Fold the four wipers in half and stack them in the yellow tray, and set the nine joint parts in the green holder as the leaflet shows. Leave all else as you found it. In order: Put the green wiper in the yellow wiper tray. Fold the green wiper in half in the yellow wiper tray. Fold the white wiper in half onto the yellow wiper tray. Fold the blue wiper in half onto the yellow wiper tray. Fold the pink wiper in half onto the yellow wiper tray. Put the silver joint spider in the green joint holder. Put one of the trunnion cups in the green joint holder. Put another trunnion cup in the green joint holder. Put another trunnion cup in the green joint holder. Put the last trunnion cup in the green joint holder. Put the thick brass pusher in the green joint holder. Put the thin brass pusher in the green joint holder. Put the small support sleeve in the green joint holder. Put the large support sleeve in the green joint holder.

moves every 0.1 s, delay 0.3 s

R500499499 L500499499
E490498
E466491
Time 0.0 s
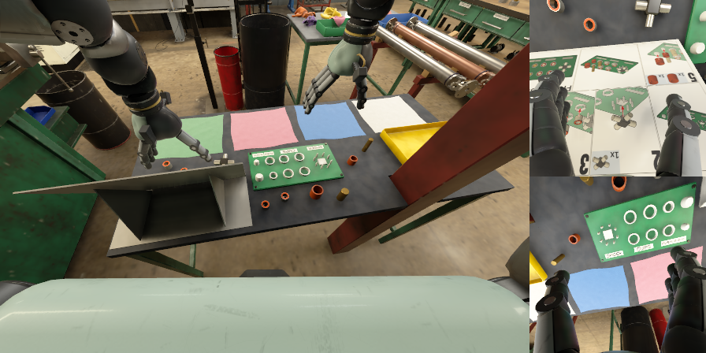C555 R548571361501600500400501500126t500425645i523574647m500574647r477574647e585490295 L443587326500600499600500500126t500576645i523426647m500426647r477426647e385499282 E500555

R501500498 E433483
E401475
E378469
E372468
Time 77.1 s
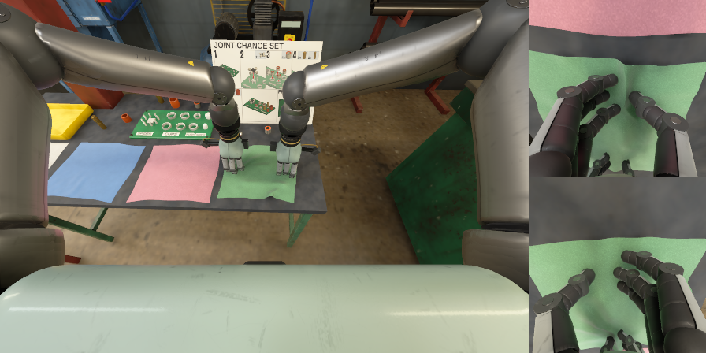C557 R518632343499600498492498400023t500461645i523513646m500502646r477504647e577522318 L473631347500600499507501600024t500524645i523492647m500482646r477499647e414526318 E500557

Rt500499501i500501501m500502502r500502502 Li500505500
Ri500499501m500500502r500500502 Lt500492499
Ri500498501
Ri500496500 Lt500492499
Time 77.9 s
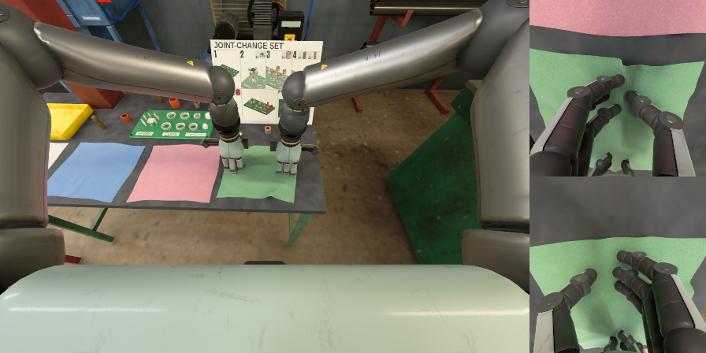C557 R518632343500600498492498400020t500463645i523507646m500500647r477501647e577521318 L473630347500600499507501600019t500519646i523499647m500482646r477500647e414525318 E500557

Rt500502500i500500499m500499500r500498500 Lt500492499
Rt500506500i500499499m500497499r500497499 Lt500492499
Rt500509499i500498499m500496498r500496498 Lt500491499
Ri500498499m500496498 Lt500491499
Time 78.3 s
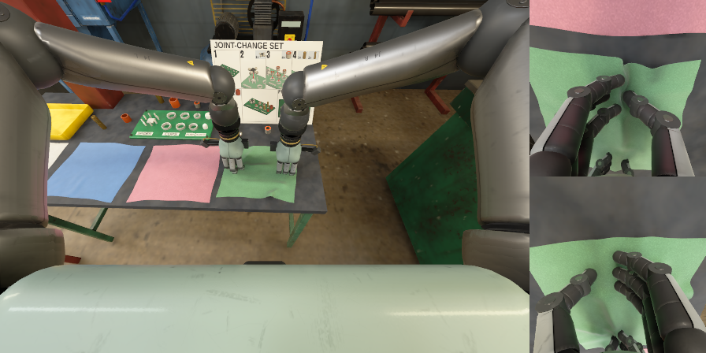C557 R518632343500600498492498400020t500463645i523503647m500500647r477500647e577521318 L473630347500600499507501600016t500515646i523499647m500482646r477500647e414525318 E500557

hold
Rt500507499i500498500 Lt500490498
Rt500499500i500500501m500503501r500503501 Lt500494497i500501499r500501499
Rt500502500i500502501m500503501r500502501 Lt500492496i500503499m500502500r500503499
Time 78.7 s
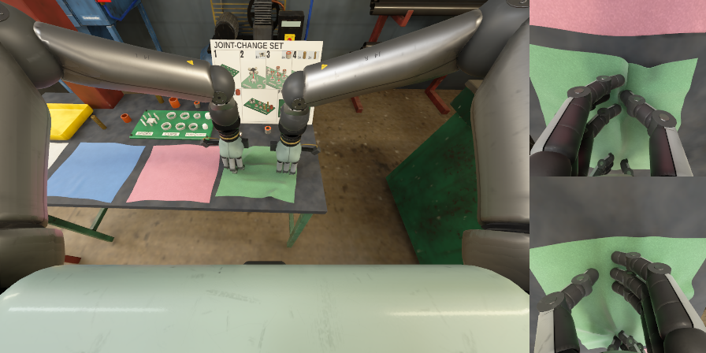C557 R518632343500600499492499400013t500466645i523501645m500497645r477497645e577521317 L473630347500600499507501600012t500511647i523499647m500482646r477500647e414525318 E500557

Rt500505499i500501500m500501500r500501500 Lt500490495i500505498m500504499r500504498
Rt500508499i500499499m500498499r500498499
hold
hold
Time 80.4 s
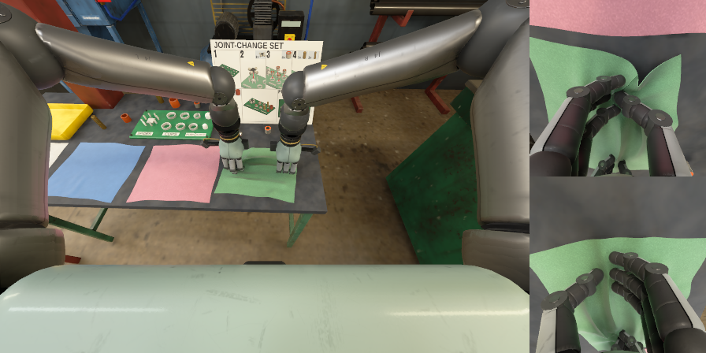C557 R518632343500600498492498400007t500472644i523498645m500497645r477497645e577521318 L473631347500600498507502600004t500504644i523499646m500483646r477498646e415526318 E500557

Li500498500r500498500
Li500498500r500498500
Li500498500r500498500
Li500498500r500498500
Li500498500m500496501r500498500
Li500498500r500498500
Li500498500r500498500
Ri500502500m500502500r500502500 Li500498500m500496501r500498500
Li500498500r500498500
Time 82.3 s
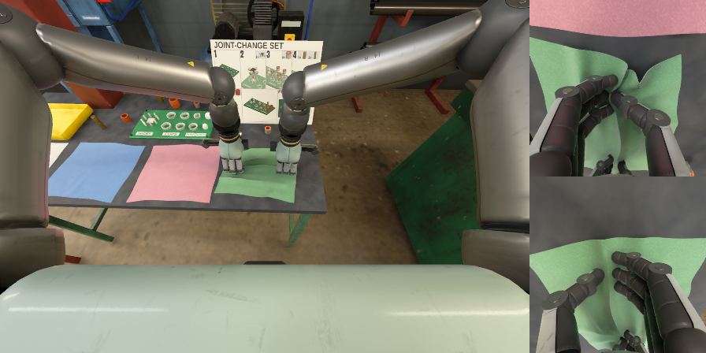C557 R518632343500600498492498400010t500473644i523502645m500501645r477501645e577522318 L473631347500600498507502600001t500500642i523491645m500481646r477489645e415526318 E500557

Ri500502500m500502500r500502500 Li500496500r500496500
R500501496i500502500m500502500r500502500 L500500497i500496501r500496501
R500501494i500502500m500502500r500502500 L500500496i500496501r500496501
R500501492i500502500m500502500r500502500 L500500496i500495501r500496501
R501501491i500502500m500502500r500502500 L500500495r500496501
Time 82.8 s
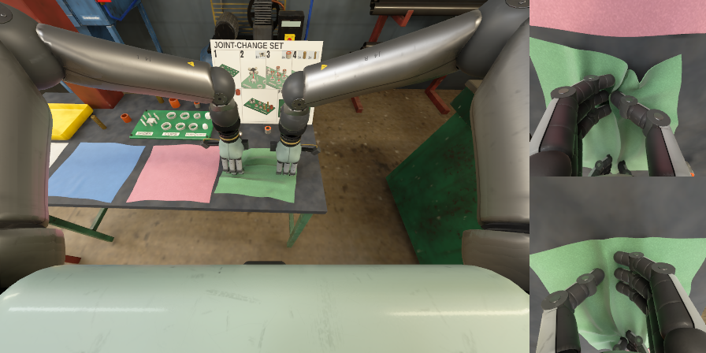C557 R518632343500600498492498400012t500473644i523505645m500503644r477503645e577522318 L473631347500600498507502600001t500500642i523486645m500481645r477485645e415526318 E500557

R501501491i500502500m500502500r500502500 L500500495i500496501r500496501
R500501492i500502500m500502500r500502500 L500501495i500496501r500496501
R500501492i500502500m500502500r500502500 L500501495i500496501r500496501
R500501492i500502500m500502500r500502500 L499501495
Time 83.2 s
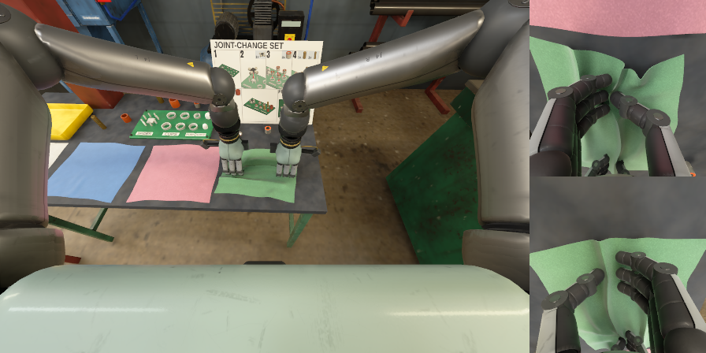C557 R518632341500600498492498400014t500473644i523507645m500505644r477505645e578521317 L473631346500600498507502600002t500499642i523483646m500480646r477483646e414526318 E500557

R500501493i500502500m500503500r500503500 L499501496i500496501
Ri500503500m500503500 Li500496501r500496501
Rm500503500r500503500 L500501497
Ri500503501m500504501r500503501 Li500496501
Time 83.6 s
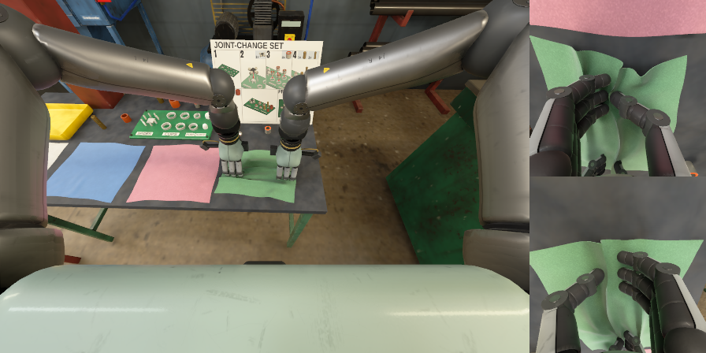C557 R518632338500600498492498400017t500473644i523509645m500508644r477508645e578521317 L473631344500600498507502600002t500499642i523482646m500480646r477482646e414526318 E500557

Ri500503501m500504501r500504501 Li500496501
R501501498498500500500i500503501m500504501r500504501 L500501499498500500500
R501500501495500500500i500503500m500504501 L500501503496500500500i500496501
R501499503493500500500i500503500m500504501r500503501 L500501507494500501500
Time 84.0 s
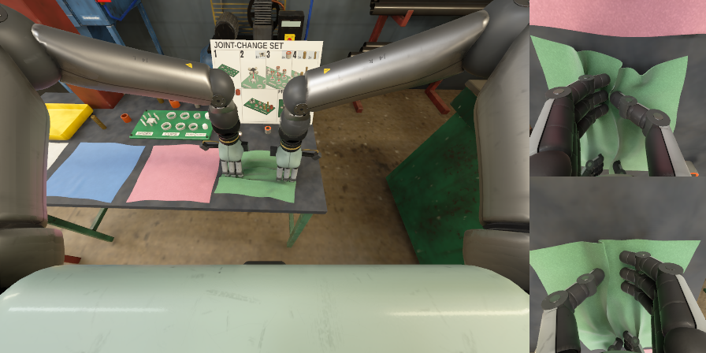C557 R518632338500600498492498400020t500473644i523512645m500511645r477511645e578521317 L473631344500600498507502600002t500499642i523481646m500480646r477481646e414526318 E500557

R501499504492500500500i500503500r500503501 L500501509493500501500r500498500
R501499505493500500500i500503500m500503500r500503500e491501502 L500501510494500500500
R501500505i500504500m500503500r500503500 L501500509e511501503
R501500504m500503500r500503500 L501500508e509499502
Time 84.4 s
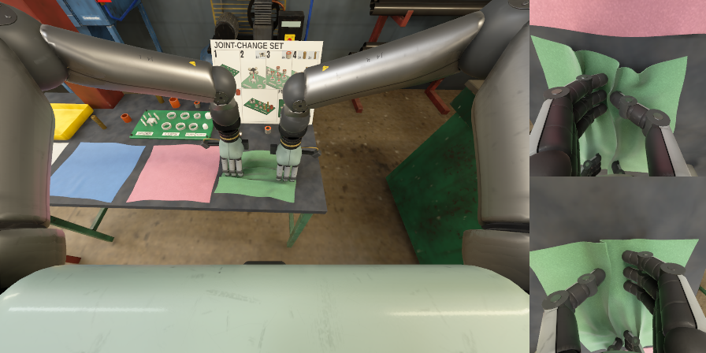C557 R518631339499600491492491401023t500475643i523515646m500516646r477515646e577522318 L473631347499600491507509599004t500499642i523477647m500477647r477477647e418527319 E500557

R501499504i500504501m500504501r500503501 L501500508
R501499504i500504501m500504501r500503501 L500500509
R501500504i500504500m500504500r500503500 L500500508
R500500504i500504500m500503500r500503500 L500500508
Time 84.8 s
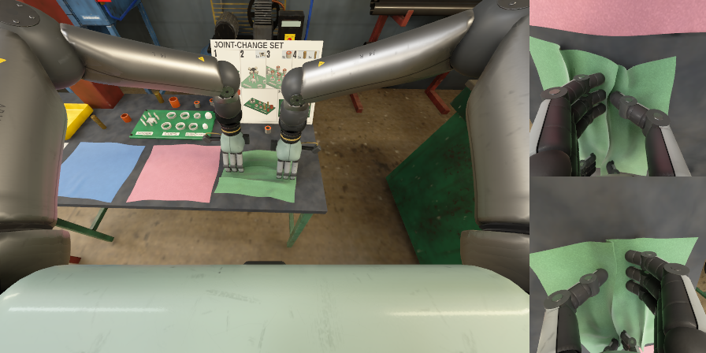C557 R519631341499599487492487401023t500478642i523519646m500519646r477518646e575522318 L473631350499599487507513599004t500499642i523474647m500477647r477477646e421526320 E500557

R500500505m500503500r500503500 L500500508
R501500505r500503500 L500500509
R501500504r500503500 L501500509
R501500504 L501500508
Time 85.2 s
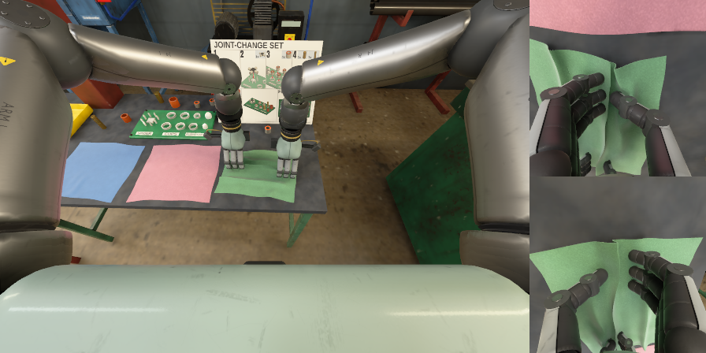C557 R519631343499599487492487401027t500478643i523523646m500523646r477521647e575522318 L473631354499599487507513599004t500499642i523474647m500477647r477477646e422527320 E500557

R501500504 L501500508
R500500503 L500500506
L500500503
hold
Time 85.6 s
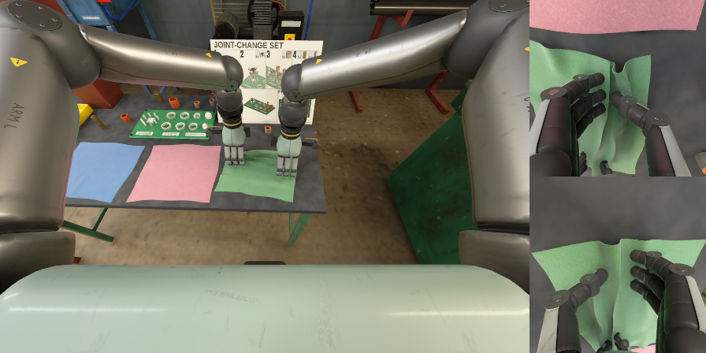C557 R519631345499599487492487401029t500478642i523524646m500524647r477524647e574522319 L474631358499599487507513599004t500499642i523474647m500477647r477477647e425527321 E500557

hold
hold
R500497499t500493503i500502500m500502500r500502500 L500498499t500514503i500511499m500507500r500508500
R500494499t500487503i500506500m500506500r500506500 L500495499t500522503i500510499m500504500r500504500
R500490499t500485502i500509500m500509500r500509500 L500491499t500524503i500503499m500499500r500499500
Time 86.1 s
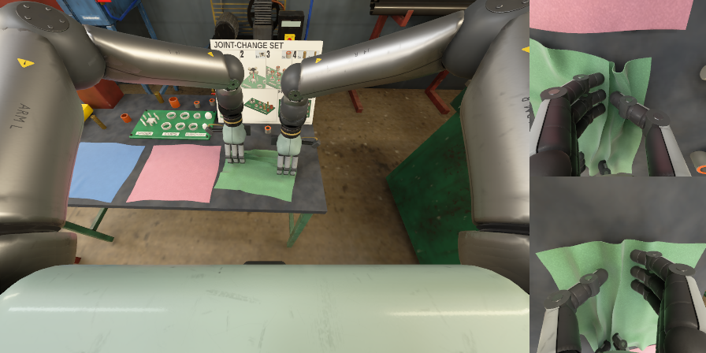C557 R519631346500599487492487401029t500478642i523524646m500524647r477525647e574522319 L474631360499599487507513599004t500499642i523474647m500477647r477477647e426528321 E500557

R500488499t500487501i500511500m500511500r500511500 L500488499t500524501i500493500m500493500r500493500
R500489499t500489500i500512500m500512500r500511500 L500488499t500517500i500488500m500490500r500490500
R500490499t500490500i500511500m500511500r500511500 L500490498t500514500i500487500m500489500r500489500
R500492499 L500492499t500512500i500487500m500488500r500488500
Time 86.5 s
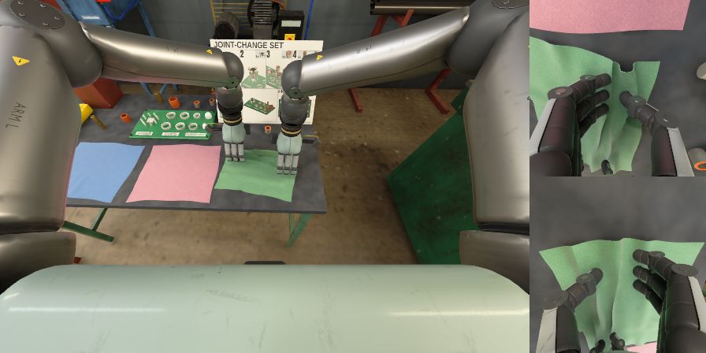C557 R519629346500599487492487401043t500469645i523529646m500529647r477529647e574521318 L474629359499599487507513599016t500515644i523483646m500481647r477481647e426527321 E500557

R501494499r500504500 L500493499499500500500t500512500i500488500m500488500r500488500
R501495501498499500500 L499494499498500500500t500512500i500488500m500488500r500488500
R502496504496499500500 L497496498496499500500
R503497507496499500500 L495497497496499501500
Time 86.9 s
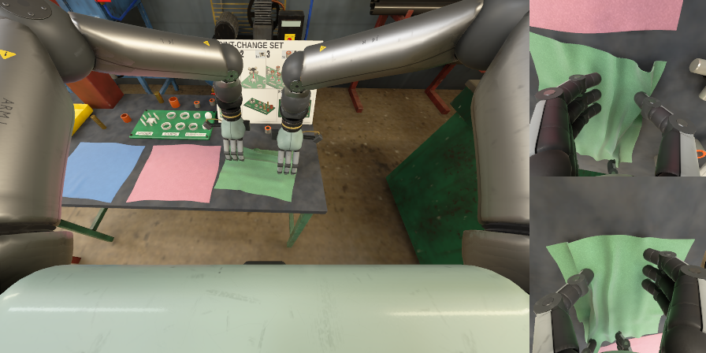C557 R519625346499599487492487401067t500457645i523542646m500542647r477541647e575519317 L474625359500599487507513599046t500533645i523469646m500469647r477469647e425524320 E500557

R504498509496498501500 L494497495496499501500
R505498510496498501500 L493496494496499500500
R506498511496499500500 L492496495496499500500
R506498511496499500500 L491497495495499500500
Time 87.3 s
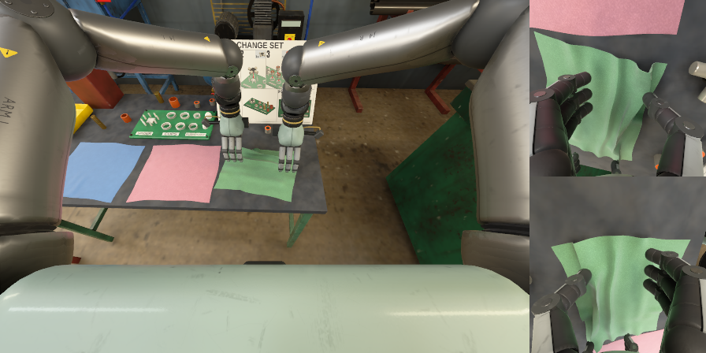C557 R520623348500598482493482402070t500456645i523543646m500543647r477543647e573519317 L472623359499598482506518598068t500543645i523458646m500458647r477458647e427524320 E500557

R504498510496499500500 L493498495495499500500
R503499507496499500500 L495499496496499501500
R502499504496499501500 L497499497496499501500
R502501501 L498501498
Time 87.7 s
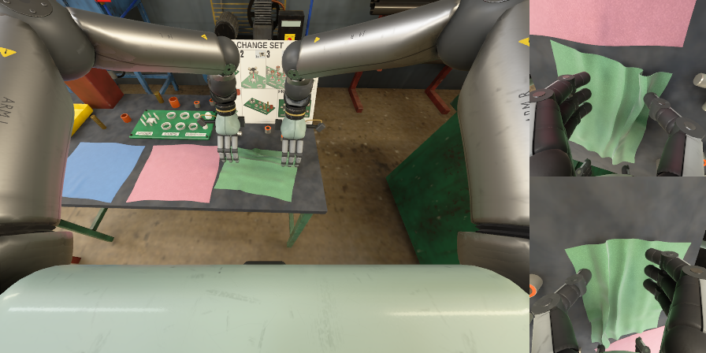C557 R522623353499597476495476403070t500456645i523543646m500543647r477543647e569520318 L469622357499597476505524597069t500544645i523457646m500457647r477457647e426524320 E500557

R501503500 L500503498499500500500
R500506499 L500506498
R500508499 L500508499
R500509499 L500509499
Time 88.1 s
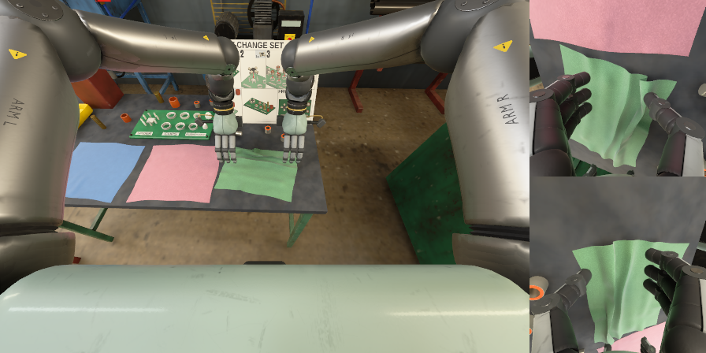C557 R523623355499596471497471404070t500456645i523543646m500543647r477543647e565521319 L468622356499596471503529596069t500544645i523457646m500457647r477457647e428524320 E500557

R500509499 L500510498
R501508499 L500508498
R501506498 L500505499
hold
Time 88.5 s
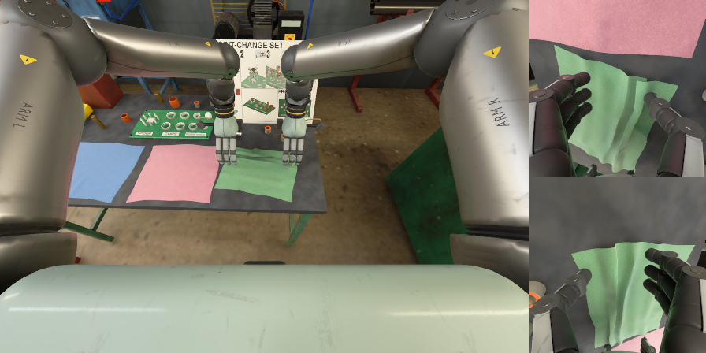C557 R523627355499596471497471405070t500456645i523543646m500543647r477543647e565524320 L468626356499595470503530595069t500544645i523457646m500457647r477457647e428527321 E500557

Rt500499500 L500503499
R501502501e496507502 L500503502t500502501
R501502503e494510503 L500503505t500503501
R501502503 L500502507
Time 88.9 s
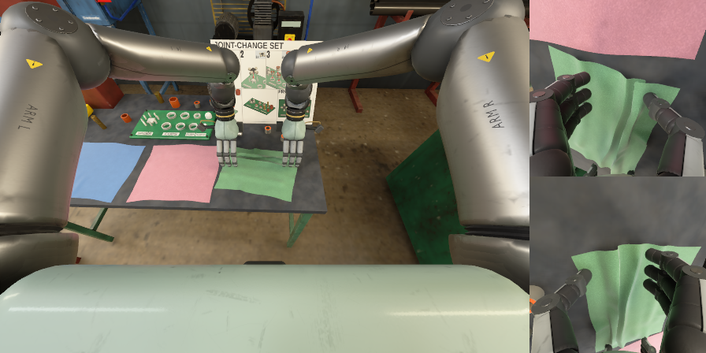C557 R523628356499596472497472404070t500456645i523543646m500543647r477543647e565525321 L468627357499596471503529596068t500543644i523457646m500457647r477457647e428528322 E500557

R501502504t500496500 L500502508t500508501
R502501504 L500502508t500510501
R502501504t500493500 L500502508t500511501
R501501504t500492500 L500502508t500512500
